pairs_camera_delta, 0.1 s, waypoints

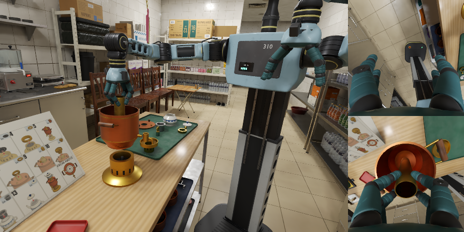R -218 -58 765, -4 95 31, 66 -21 72, 17, tips 20 -16 129, 19 17 130, -19 16 130, -19 -17 130. L 323 -105 524, -4 95 31, -72 -24 65, 112, tips 19 66 131, 19 -66 131, -19 -66 131, -19 66 131. Base. Camera 510, 5 -95 -31

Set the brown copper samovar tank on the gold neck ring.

R: position x=+7 y=+31 z=-24 rotation rx=-0.2 ry=-1.6 rz=+0.0 grip=-14 thumb thumb_x=-2 thumb_y=+22 thumb_z=-11 index index_x=+1 index_y=-38 index_z=-26 middle middle_x=+1 middle_y=-36 middle_z=-24 ring ring_x=+1 ring_y=+37 ring_z=-24 | L: position x=+1 y=+0 z=+1 rotation rx=+0.1 ry=-0.1 rz=+0.1 | base forward=+0 left=+0 turn_left=+0.0
